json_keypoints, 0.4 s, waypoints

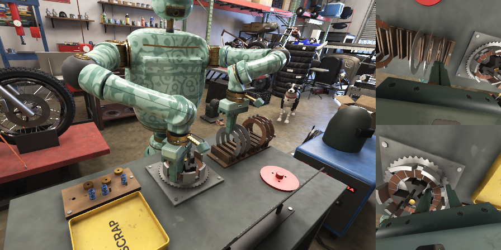R 523 -123 912, 0 0 -100, 68 -74 0, 37. L 441 120 989, 0 0 -100, 21 -98 0, 1. Base. Camera 951 -299 1304, -81 39 -43, 40 91 6
{"right": {"points": [523.4, -122.7, 1031.7, 504.0, -101.9, 911.7, 542.4, -143.6, 911.6]}, "left": {"points": [441.6, 119.7, 1109.1, 443.6, 109.6, 989.0, 439.2, 130.5, 989.1]}, "base": [0.0, 0.0, 0.000]}

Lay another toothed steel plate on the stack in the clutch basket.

{"right": {"points": [524.7, -122.9, 1045.3, 504.8, -101.7, 925.5, 543.0, -143.6, 925.1]}, "left": {"points": [441.5, 119.7, 1131.0, 443.5, 110.3, 1011.0, 439.3, 129.8, 1011.0]}, "base": [0.2, 0.1, 0.000]}
